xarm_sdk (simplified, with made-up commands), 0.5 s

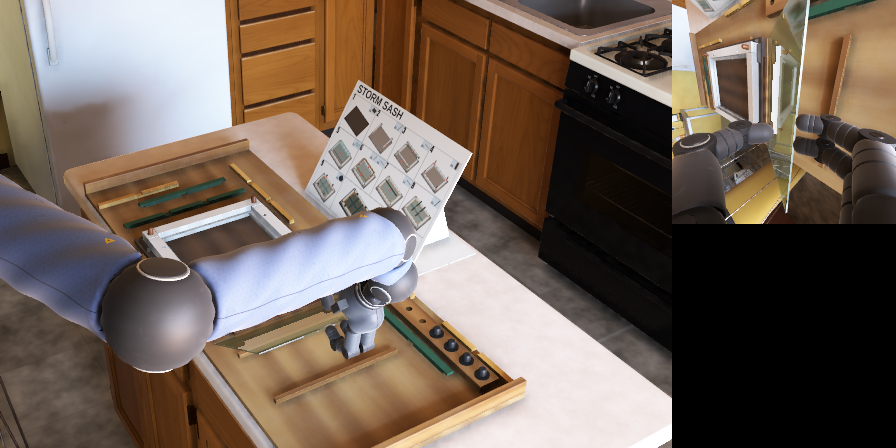R 654 -485 138, 3 66 -75, -3 -75 -66, 24, tips 0 -24 158, 15 23 159, -15 22 159. Base. Camera -60 -1521 1150, 48 69 -54, 82 -57 1
arm.set_servo_cartesian([654.0, -484.7, 138.1, -138.6, -0.2, -2.6])
arm.set_gripper_position(133)
arm.move_thumb(0.0, -23.9, 158.2)
arm.move_index(15.2, 22.5, 159.5)
arm.move_middle(-15.2, 22.4, 159.0)
base.move(0.0, 0.0, 0.0)

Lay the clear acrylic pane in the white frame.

arm.set_servo_cartesian([656.4, -440.4, 186.6, -133.7, 0.2, -2.5])
arm.set_gripper_position(131)
arm.move_thumb(0.0, -23.3, 157.4)
arm.move_index(15.2, 22.8, 159.7)
arm.move_middle(-15.2, 21.4, 160.2)
base.move(0.0, 0.1, 0.0)
